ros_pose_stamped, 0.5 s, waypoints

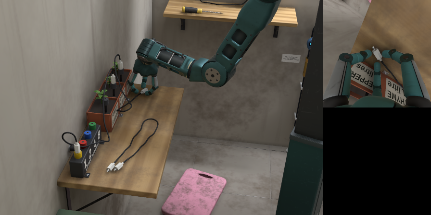R 551 -87 19, 20 -8 -98, -39 91 -15, 31, tips 0 -24 152, 20 11 152, -21 12 152. Base. Camera -303 1299 955, 41 -74 -53, -87 -49 2
pose: {position: {x: 0.5510, y: -0.0867, z: 0.0186}, orientation: {x: -0.203, y: 0.973, z: -0.058, w: 0.089}}
gripper: {position: 0.0310}
thumb: {thumb_x: 0.0000, thumb_y: -0.0244, thumb_z: 0.1524}
index: {index_x: 0.0197, index_y: 0.0114, index_z: 0.1516}
middle: {middle_x: -0.0209, middle_y: 0.0121, middle_z: 0.1524}
base: {forward: 0.0000, left: 0.0000, turn_left: 0.000}

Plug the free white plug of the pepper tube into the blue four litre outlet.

pose: {position: {x: 0.5512, y: -0.0871, z: 0.0171}, orientation: {x: -0.203, y: 0.973, z: -0.059, w: 0.089}}
gripper: {position: 0.0146}
thumb: {thumb_x: 0.0000, thumb_y: -0.0163, thumb_z: 0.1525}
index: {index_x: 0.0159, index_y: 0.0088, index_z: 0.1530}
middle: {middle_x: -0.0118, middle_y: 0.0067, middle_z: 0.1529}
